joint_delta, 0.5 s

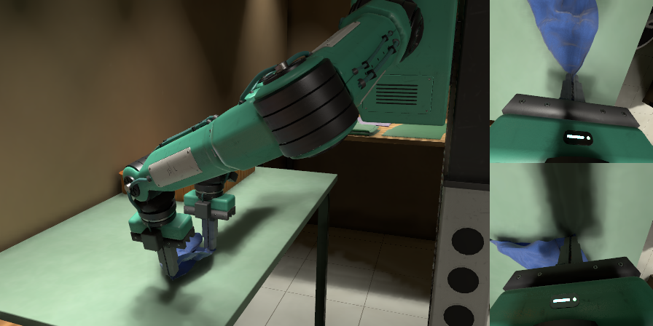R joints 63 -19 -104 64 -112 75 -1, 435 257 20, 1 1 -100, -100 0 -1, 2. L joints 16 77 -44 106 84 -61 -70, 425 454 54, 0 -25 -97, -100 -1 0, 2. Torso joints 743. Base. Camera -27 1189 489, 36 -90 -26, -93 -37 -1

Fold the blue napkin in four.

R576536554613545574547501 L573517522595421359622502 B500500500
